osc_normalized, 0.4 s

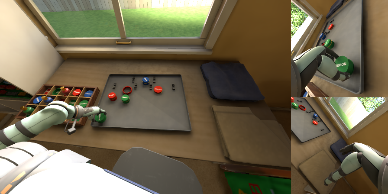R 298 -363 342, -1 0 -100, 92 39 -1, 81, tips 13 -10 103, 18 89 104, 3 90 105. L 268 363 39, 0 0 -100, -84 54 0, 30, tips 13 -10 104, 13 -67 105, 5 -37 58. Camera 155 26 550, 51 22 -83, 32 -95 -6

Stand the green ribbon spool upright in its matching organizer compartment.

[0.000, 0.000, 0.000, 0.000, 0.000, 0.000, -1.00, 0.000, 0.000, 0.000, 0.000, 0.000, 0.000, 0.000, 0.000, 0.000, 0.017, 0.131, 0.419, 0.000, 0.000, 0.000, 0.62, 0.000, 0.000, 0.000, 0.000, 0.000, 0.000, 0.000, 0.000, -0.009]
